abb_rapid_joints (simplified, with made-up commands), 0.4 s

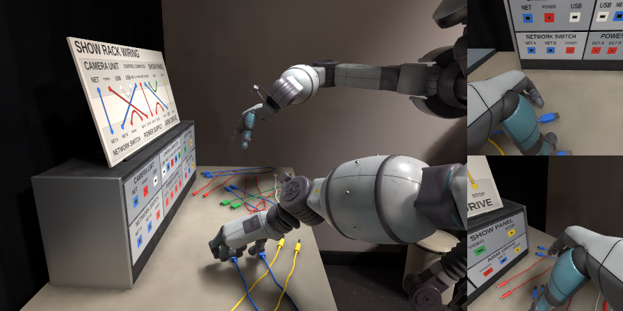R joints 124 50 -101 116 46 -94 146, 780 -231 1009, 45 17 -88, 36 -93 0, 83, tips 21 -14 152, 22 125 154, 8 55 93. L joints 107 63 -104 111 32 -39 107, 755 245 823, 16 -46 -87, -94 -33 0, 39, tips 23 -17 147, 23 -97 146, 9 -54 93. Torso joints 423. Base. Camera 698 960 1275, 8 -96 -26, -100 -8 -1
T_ROB_R: MoveAbsJ [124.0,49.6,-100.6,116.0,46.3,-93.9,146.3], v10, fine, tool0;
T_ROB_R: g_MoveTo 83.4;
T_ROB_R: Set_thumb [21.4,-13.8,151.8];
T_ROB_R: Set_index [22.0,125.4,154.1];
T_ROB_R: Set_middle [8.3,54.7,92.7];
T_ROB_L: MoveAbsJ [107.3,63.2,-104.0,110.7,32.4,-38.7,107.2], v10, fine, tool0;
T_ROB_L: g_MoveTo 38.7;
T_ROB_L: Set_thumb [22.7,-16.8,147.3];
T_ROB_L: Set_index [22.8,-97.3,145.7];
T_ROB_L: Set_middle [8.6,-54.5,93.1];
Set_torso [422.6];
Set_base [0.0,0.0,0.0];

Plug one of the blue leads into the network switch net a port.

T_ROB_R: g_MoveTo 83.2;
T_ROB_R: Set_thumb [21.2,-13.5,151.9];
T_ROB_R: Set_index [21.8,129.5,152.5];
T_ROB_R: Set_middle [8.3,54.7,92.6];
T_ROB_L: MoveAbsJ [107.1,62.3,-103.9,109.7,32.3,-38.9,107.0], v20, fine, tool0;
T_ROB_L: g_MoveTo 21.3;
T_ROB_L: Set_thumb [24.0,-28.4,133.3];
T_ROB_L: Set_index [25.3,-87.3,134.9];
T_ROB_L: Set_middle [8.6,-54.6,92.9];
Set_base [0.0,0.1,0.0];
